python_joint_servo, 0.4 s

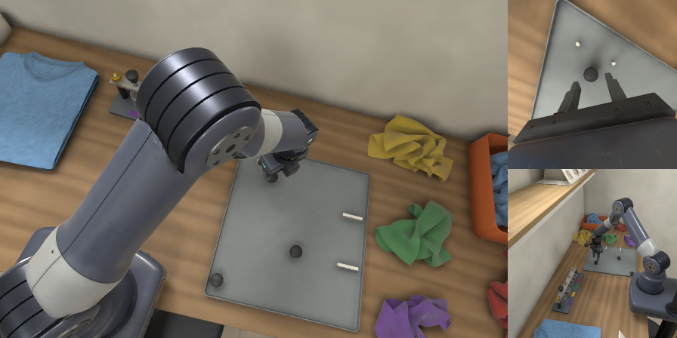R joints 34 54 81 1 45 -83, 468 -277 68, 0 1 -100, 74 -67 0, 48. Torso joints 581. Base. Camera 140 -228 812, 39 1 -92, 28 -95 11
arm.servo_j([0.600, 0.949, 1.416, 0.011, 0.778, -1.441])
arm.gripper.move(0.048)
torso.move(0.581)
base.move(0.000, 0.000, 0.000)

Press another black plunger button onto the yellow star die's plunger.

arm.servo_j([0.596, 0.949, 1.417, 0.010, 0.777, -1.435])
